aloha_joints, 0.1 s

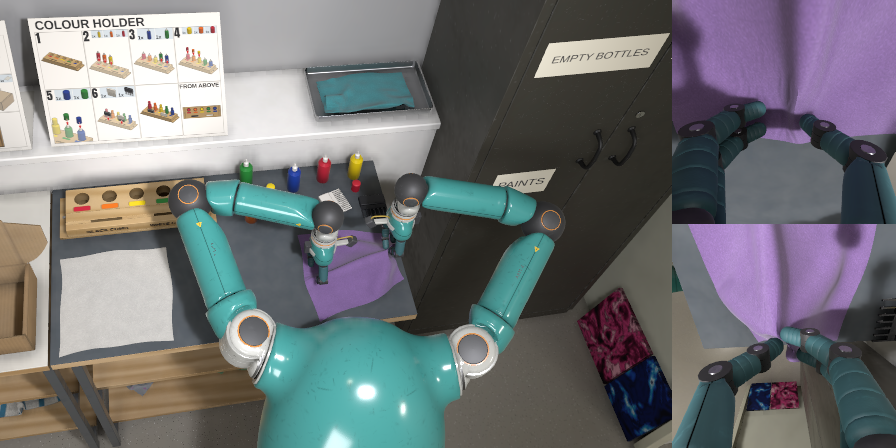R joints 141 64 -75 120 115 -92 75, 409 -86 94, 1 1 -100, 98 22 1, 4, tips 0 -9 144, 12 5 146, -12 20 146. L joints 130 62 -74 131 -74 89 -69, 370 85 20, -1 1 -100, -98 -22 0, 32, tips 0 24 145, 12 -25 146, -12 -25 146. Torso joints 271. Base. Camera -498 188 1526, 55 -8 -83, 2 -99 11
[2.274, 1.084, -1.286, 2.285, -1.286, 1.548, -1.211, 0.26, 0.000, 0.024, 0.145, 0.012, -0.025, 0.146, -0.012, -0.025, 0.146, 2.460, 1.124, -1.317, 2.087, 2.008, -1.611, 1.303, 0.04, 0.000, -0.009, 0.144, 0.012, 0.005, 0.146, -0.012, 0.020, 0.146, 0.271, 0.000, 0.000, 0.000]

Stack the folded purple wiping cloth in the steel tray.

[2.266, 1.082, -1.291, 2.288, -1.297, 1.544, -1.209, 0.27, 0.000, 0.026, 0.146, 0.012, -0.025, 0.146, -0.012, -0.024, 0.146, 2.459, 1.124, -1.317, 2.086, 2.008, -1.611, 1.303, 0.03, 0.000, -0.009, 0.143, 0.012, 0.004, 0.145, -0.012, 0.020, 0.146, 0.271, 0.000, 0.000, 0.000]
